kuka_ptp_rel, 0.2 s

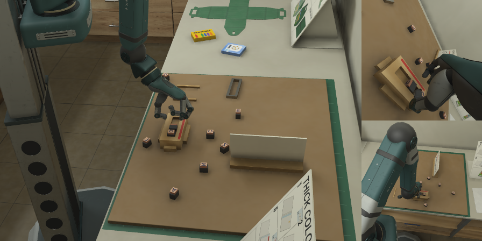R joints 40 55 135 -50 -29, 365 -263 71, -10 -30 -95, 96 -30 0, 22, tips 17 21 106, 17 72 108, 6 44 74. Torso joints 841. Base. Camera 282 -1461 960, 7 80 -59, 99 -13 -6

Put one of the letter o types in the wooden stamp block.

PTP_REL {A1 0.24, A2 2.59, A3 -1.42, A4 -1.39, A5 -0.43}
GRIP(21.6)
